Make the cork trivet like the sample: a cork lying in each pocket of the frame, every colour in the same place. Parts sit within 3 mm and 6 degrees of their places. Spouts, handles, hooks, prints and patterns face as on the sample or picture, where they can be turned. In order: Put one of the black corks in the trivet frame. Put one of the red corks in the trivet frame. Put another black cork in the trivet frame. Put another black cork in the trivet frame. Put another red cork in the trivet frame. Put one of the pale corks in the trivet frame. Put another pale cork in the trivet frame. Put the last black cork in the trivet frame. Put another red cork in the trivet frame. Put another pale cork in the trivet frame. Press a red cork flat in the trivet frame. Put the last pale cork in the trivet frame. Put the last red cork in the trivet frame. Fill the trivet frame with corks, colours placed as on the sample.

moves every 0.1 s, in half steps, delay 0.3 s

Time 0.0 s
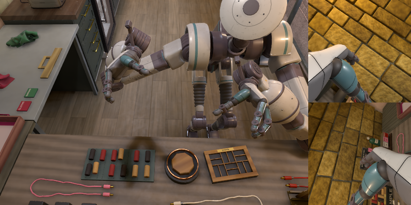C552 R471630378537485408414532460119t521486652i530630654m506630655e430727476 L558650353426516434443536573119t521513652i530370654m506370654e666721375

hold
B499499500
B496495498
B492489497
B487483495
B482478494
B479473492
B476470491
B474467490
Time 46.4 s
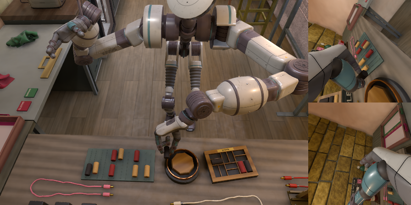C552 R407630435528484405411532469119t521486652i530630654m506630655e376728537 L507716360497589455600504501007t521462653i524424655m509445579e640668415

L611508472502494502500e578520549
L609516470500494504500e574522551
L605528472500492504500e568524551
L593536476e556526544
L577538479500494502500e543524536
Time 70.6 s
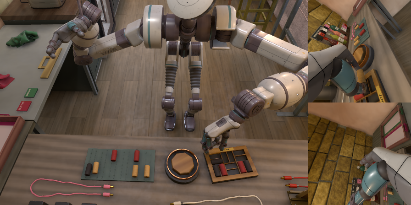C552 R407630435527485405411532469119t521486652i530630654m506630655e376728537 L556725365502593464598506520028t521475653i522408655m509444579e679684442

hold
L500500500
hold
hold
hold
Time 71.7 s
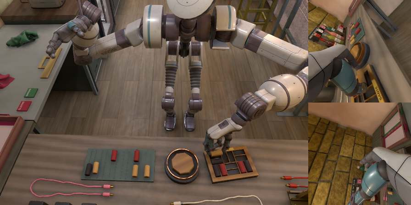C552 R407630435527485405411532469119t521486652i530630654m506630655e376728537 L559728365503593462599504516028t521475653i522408655m509444579e681686444

L500506500
hold
hold
Lt501493499i501507499
Lt500498500i500502500
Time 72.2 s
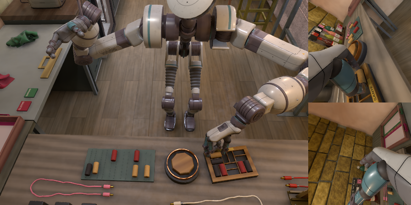C552 R407630435527485405411532469119t521486652i530630654m506630655e376728537 L559734365502593462599505516028t521475653i522408655m509444579e681687444

Lt500501500i500499500
hold
Lt500501500i500499500
Lt500501500i500499500
Lt500503500i500497500
Lt500504500i500496500
Li500498500m500501503
Lm500501507
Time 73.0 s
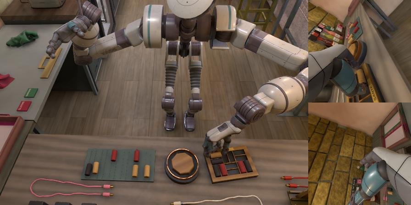C552 R407630435527485405411532469119t521486652i530630654m506630655e376728537 L559734365502593462599505516031t521477653i521406655m509444579e681687444

Lm500500507
L498490500m500500508
L498478500m500500507
L490460500502498502500m500501506
L478448499504494502500
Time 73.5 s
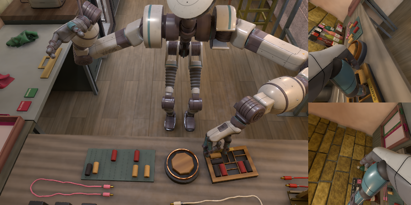C552 R407630435527485405411532469119t521486652i530630654m506630655e376728537 L559734365502593462599505516036t521480653i521403655m509445585e681687444

L450444496506486506500
L426448491510480510500e456478454
L402460488511474514500e438480442
L390468488513470517500e428486437
L384482490515468517500m500500501e418496435
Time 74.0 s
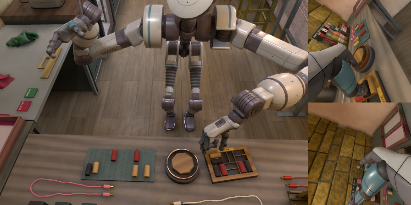C552 R407630435527485405411532469119t521486652i530630654m506630655e376728537 L554724365501593465598506521036t521480653i521403655m509446592e678684440

L384486488515468517500e412502437
L382492488513468517500e408506440
L382494488513468519500e408508446
L382496488513468519500e404508450
L382500488513466517500e396512452
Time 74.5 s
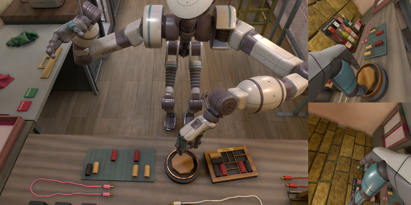C552 R407630435527485405411532469119t521486652i530630654m506630655e376727537 L524716361496597478586515549035t521480653i521403655m509446593e658681424

L382502488513466517500e396514458
L382502488513466519500e395516464
L384502488513468519500e389516468
L384504488513468517500e389516474
L384506488513466517500e385516480
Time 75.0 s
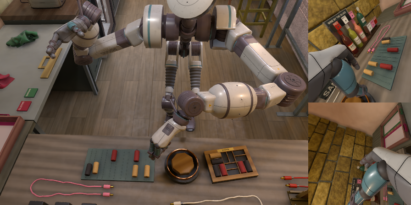C552 R407630435527485405411532469119t521486652i530630654m506630655e376727537 L494715359486598488565518574036t521480653i521403655m509446593e632683411

L384508490513466519500e384518486
L384514490513466517500e382520492
L384516488513466517500e380520497
L384520488513466517500e378520503
L388528490513468517500e383528512
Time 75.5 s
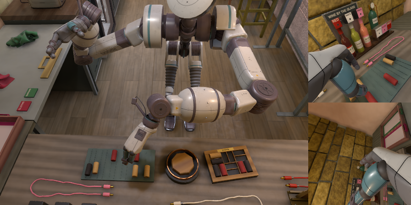C552 R407630435527485405411532469119t521486652i530630654m506630655e376727537 L463716356474596495538515591036t521480653i521403655m509446593e603686405

L400536492511470516500e395524514
L416538493509474514500e413508515
L438538494508478510500e436490512
L454530494506484508500e452476508
L472524497504488506500e472480505
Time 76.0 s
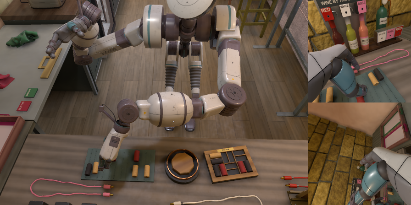C552 R407630435527485405411532469119t521486652i530630654m506630655e376727537 L435722353462592498510506599036t521480653i521403655m509446593e573691406

L484516499e486486503
L494506498500496502500e494492502
hold
hold
L500502500
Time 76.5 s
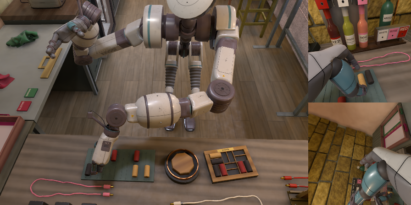C552 R407630435527485405411532469119t521486652i530630654m506630655e376727537 L426728352457590498499502600036t521480653i521403655m509446593e562688408

hold
hold
L498512500
L498526498
L498536498
L498532498
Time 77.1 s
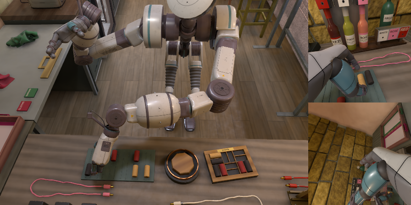C552 R407630435527485405411532469119t521486652i530630654m506630655e376728537 L426728352457590497498502600036t521480653i521403655m509446593e561687408

L498524500
L500516500
hold
L500502500
hold
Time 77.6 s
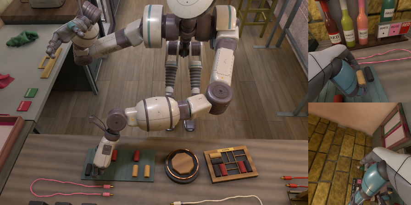C552 R407630435527485405411532469119t521486652i530630654m506630655e376728537 L425735352457590498498502600036t521480653i521403655m509446593e561692409

hold
Lt500496500i500504500
Lt500495500i500506500
hold
Lt500496500i501506500
Lt500499500i500503500
Lt501496499i501506499m500500498
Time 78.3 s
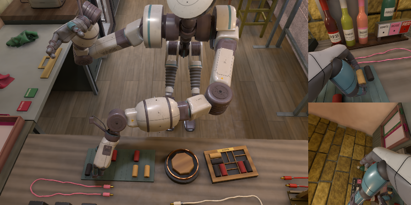C552 R407630435527485405411532469119t521486652i530630654m506630655e376728537 L425736352457590497498502600032t521478653i522406655m509446593e561692409

Lt501492498i501509498m500501496
Lt501490498i501509498
L500496500t500489499i501509499m500500496e500488498
L500486500i501509499m500500496e502486498
L502468500m500500496e504482498
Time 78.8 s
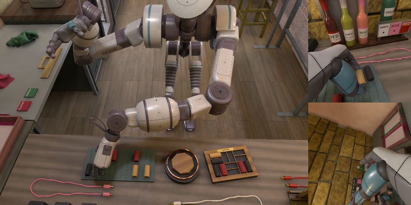C552 R407630435527485405411532469119t521486652i530630654m506630655e376728537 L425736352457590497498502600028t522477653i522410655m509446590e561692409

L508454500m500500496e506476496
L522442501e522468493
L546436504m500500496
L572440505500498498500
L592454506m500500497e585476483
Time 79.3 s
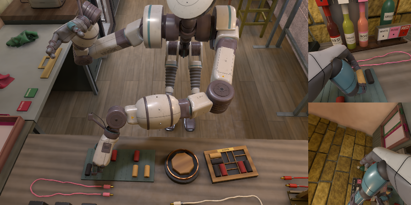C552 R407630435527485405411532469119t521486652i530630654m506630655e376728537 L426729352456590497498502600028t521476653i522409655m509446585e562688408

L604468506502496498500m500499498e599480486
L610478506e604488490
L612486506502498496500m500498498e606494496
L612490506502498496500e604494500
L612494508502498496500e604496504
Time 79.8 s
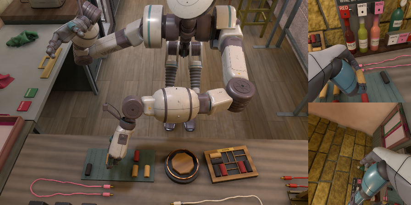C552 R407630435528484405411532469119t521486652i530630654m506630655e376728537 L444718353457590496496502600028t521476653i522409655m509446581e580682405

L612496508502498496500e604498508
L614496506502498496500e606498514
L614498506502498496500e601500518
L614498506502498496500e599500522
L612502506502496496500e599500526
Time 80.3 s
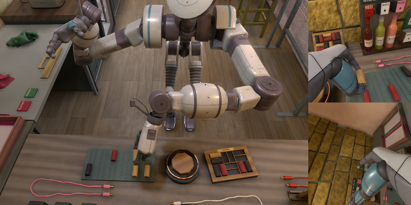C552 R407630435528484405411532469119t521486652i530630654m506630655e376728537 L473715355459591496494502600029t521476653i522409655m509444579e606681405

L612500506e599498532
L614500506502498498500e601500538
L614502506502498496500e600500542
L614504506502496496500e592502544
L612504506e594502550
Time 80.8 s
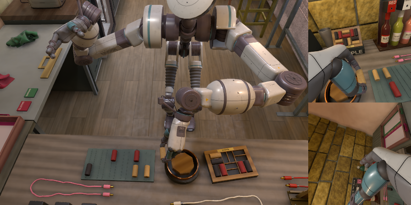C552 R407630435528484405411532469119t521486652i530630654m506630655e376728537 L504714357461592495491502600029t521476653i522409655m509444579e632681411

L612506506500498498500e588502553
L612508506500498496500e588502557
L610512508502496496500e582504559
L610516506t501491498e582506565
L608522506502498498500e579508569
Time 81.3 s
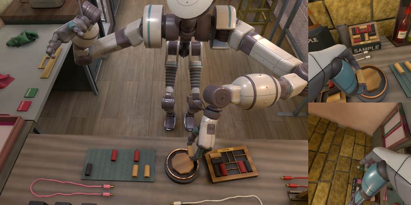C552 R407630435528484405411532469119t521486652i530630654m506630655e376728537 L530715359463593494489501599029t521476653i522409655m509444579e657681424

L602528506500498496500e572508567
L590532505e556510558
L570532505500498498500e546510550
L552532504
L536526501502498498500
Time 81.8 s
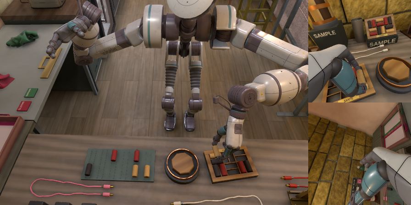C552 R407630435528485405411532469119t521486652i530630654m506630655e376728537 L558720361465594494486501599029t521476653i522409655m509444579e678683440

L522518501
L512510500
hold
hold
hold
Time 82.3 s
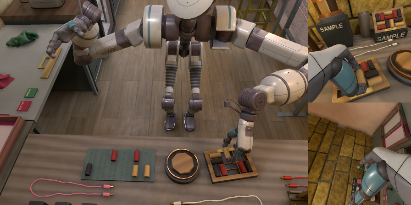C552 R407630435527485405411532469119t521486652i530630654m506630655e376728537 L571727362467594495485500599029t521476653i522409655m509444579e686685449

L496510498500498500500
L494520496
L496526496498498500500
L498524498
L500518500
L500512500
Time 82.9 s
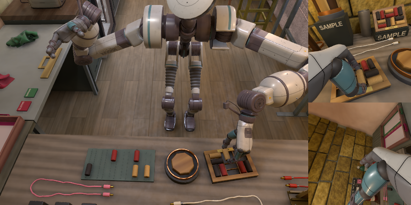C552 R407630435527485405411532469119t521486652i530630654m506630655e376728537 L571730361467594494484500599029t521476653i522409655m509444579e685687449

L500506500
hold
hold
hold
Lt501495499i501505499
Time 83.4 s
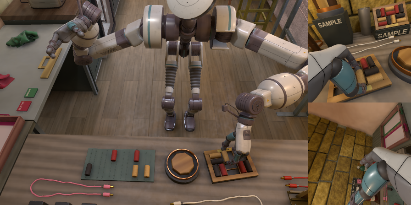C552 R407630435527485405411532469119t521486652i530630654m506630655e376727537 L571733361467594493484501599029t521476653i522409655m509444579e685689449

Lt500499500i500501500
Lt500501500i500499500
hold
Lt500501500i500499500
Lt500501500i500499500
Lt500504500i499496500
hold
Li500496500m500501503
Lt500500501i500499499m500501508
L500494500m500502509
L500484500t500499500m500501509
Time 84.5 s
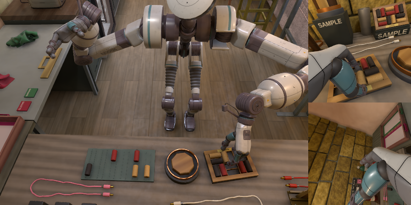C552 R407630435527485405411532469119t521486652i530630654m506630655e376728537 L571733361467594493484501599034t521479653i521406655m509444579e685689449

L492470500500502500500m500500507e498482496
L482458499500504498500i500500501
L458454498496510494500
L430462495492518492500
L402474494490526490500e442488438
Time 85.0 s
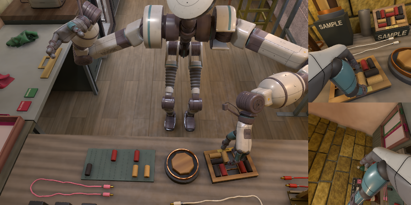C552 R407630435527485405411532469119t521486652i530630654m506630655e376728537 L571731361467594493484501599035t521480653i521404654m509446589e685687449

L390484492489532486500e431486431
L384488494487534485500e423488431
L384490494487534485500e420490435
L384494496487536485500e418490439
L384496494487536485500e418490443
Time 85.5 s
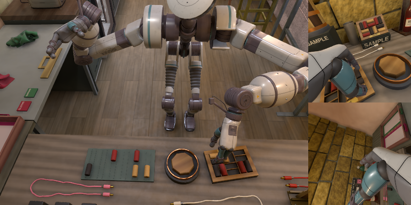C552 R407630435527485405411532469119t521486652i530630654m506630655e376727537 L552722360473596493502508600035t521480653i521404655m509446592e674683436

L384498494487534485500e418490447
L386496494486534487500e412488451
L386496496486534487500e416488457
L386498496486536487500e408490458
L386500496487536485500e407488462
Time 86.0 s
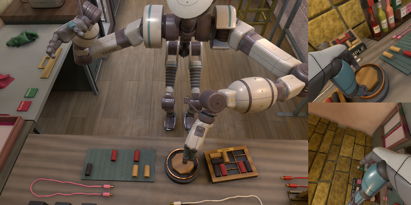C552 R407630435527485405411532469119t521486652i530630654m506630655e376727537 L523721358484598488535517592035t521480653i521404655m509446592e652680421

L388500494485534485500e403484466
L388500494484534487500e407482472
L388502494486534487500
L388502494487536485500
L388502496487536485500e399486484
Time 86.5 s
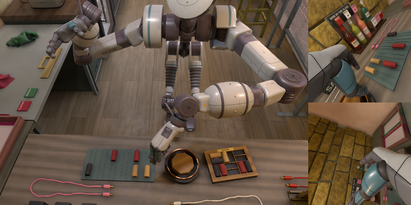C552 R407630435527485405411532469119t521486652i530630654m506630655e376727537 L494720356492598481564520575035t521480653i521404655m509446592e628676410

L388502496486534487500e394484488
L388502496486534487500e396486494
L388506496486534487500e394494498
L388504494486536487500e388496502
L388506494487536485500e384504508
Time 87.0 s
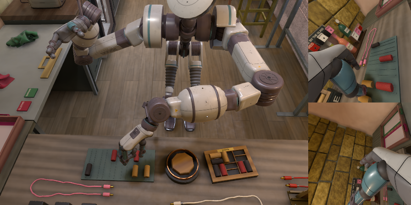C552 R407630435527485405411532469119t521486652i530630654m506630655e376727537 L465720354498596471586517549035t521480653i521404655m509446592e602672405

L390504494485534485500e381506513
L396506496486532487500e387508520
L406510496488530490500e399512524
L424510495490526492500e413512523
L442514496492520494500
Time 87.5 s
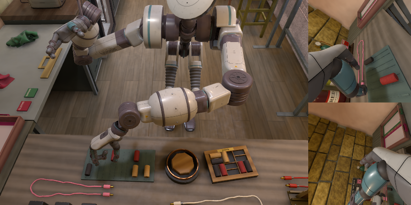C552 R407630435527485405411532469119t521486652i530630654m506630655e376727537 L437721352500592461598508519035t521480653i521404655m509446592e572671406

L460514496494512496500
L476510497496508498500
L488506498496504498500
L496502500498502500500
hold
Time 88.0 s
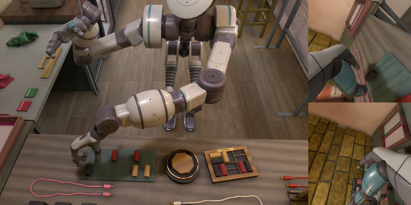C552 R407630435527485405411532469119t521486652i530630654m506630655e376727537 L419724351499589455600501498035t521480653i521404655m509446592e551674412

hold
hold
L500504500t500497500i500505499
L500508500t500493500i501508500
L498512500t500490500i501511500
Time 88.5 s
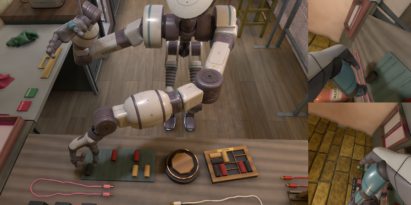C552 R407630435527485405411532469119t521486652i530630654m506630655e376728537 L417725351498588453600500496035t521480653i521404655m509446592e549675412

L498514500t500489500i501511500
L498516500t500491500i500505500
L500516498t500498500i500504500
L500516498t500498500
L500516500i500504500
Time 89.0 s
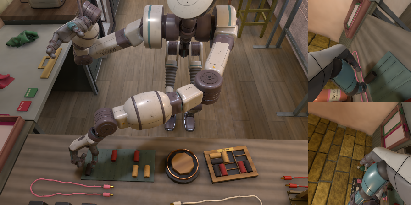C552 R407630435527485405411532469119t521486652i530630654m506630655e376728537 L416727351498588453600500496021t521471653i522414655m509446592e549677412

L500516500t501495499i501507499m500500498
L500516500t500498500i500500499m499500501
L500516500i500498500
L500518500
L500518500
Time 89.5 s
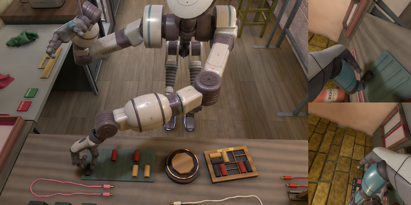C552 R407630435527485405411532469119t521486652i530630654m506630655e376728537 L416731351498588453600500496013t521466653i523420655m509446592e549679412

L500518500e500502500
L500514500
L500510500
hold
hold
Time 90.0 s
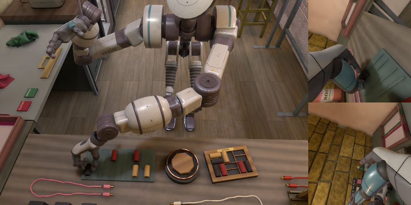C552 R407630435527485405411532469119t521486652i530630654m506630655e376728537 L416735351498588453600500496013t521465653i523419655m508446593e549681412

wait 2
Lt500497500i500503500
Lt500495500i500505500
hold
Lt500499500i501505500
Lt500498499i500503499m500500499
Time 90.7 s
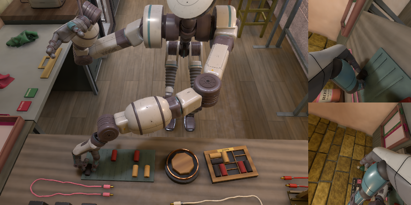C552 R407630435527485405411532469119t521486652i530630654m506630655e376728537 L416737351498588453600500496013t521465653i523419655m508446593e549681412

Lt500494498i501506498m500500497
Lt501490497i501508497m501501496
Lm501500496
L500496500i501508498m500500496
L500486500m500500496
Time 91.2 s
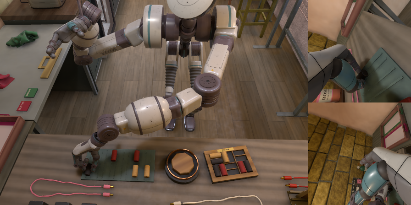C552 R407630435527485405411532469119t521486652i530630654m506630655e376728537 L416737351498588453600500496008t521463653i523423655m508446592e549681412

L502468500m500500496
L508452500
L524440503m500500496
L546436504500498502500e557462482
L574442505500498504500m500500496e587460473
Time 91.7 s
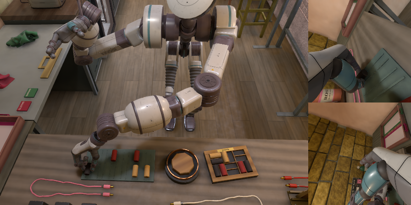C552 R407630435527485405411532469119t521486652i530630654m506630655e376728537 L416735351498588453600500496007t522462653i523423655m509446587e549680412

L596454506500498504500e611468472
L610468506502496504500m500499497e627478477
L614478506502496504500e629484483
L614486506502496504500e627490489
L614492508502496504500e624498495
